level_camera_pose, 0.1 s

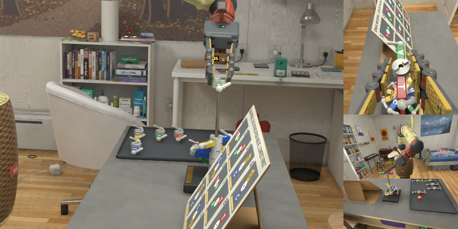R 127 237 1407, -7 57 -82, -100 -1 7, 30. Camera 527, 1 24 97, 100 -3 0
R532559602493557418400499507030

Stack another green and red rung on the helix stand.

R532560602493557418400499507000
